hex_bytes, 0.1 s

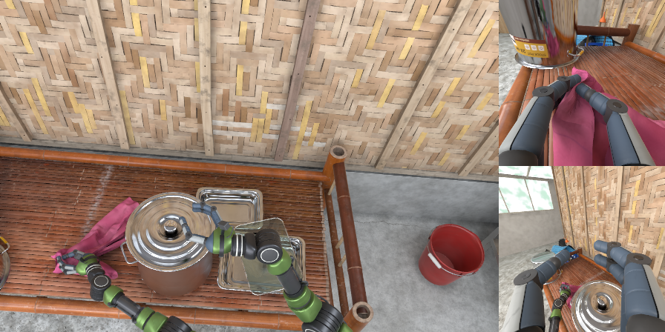R -84 1089 630, -78 -4 62, 62 0 78, 35, tips 0 -27 146, 12 26 147, -12 26 146. L -617 1685 757, -92 23 32, 33 1 94, 0, tips 0 -1 144, 12 -10 150, -12 -19 144. Camera 1783, 6 80 60, 100 -7 0

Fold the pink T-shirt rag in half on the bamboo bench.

800800800800800800B94800800800800800800800800800800800800800800800FFF800800800800800800800800800
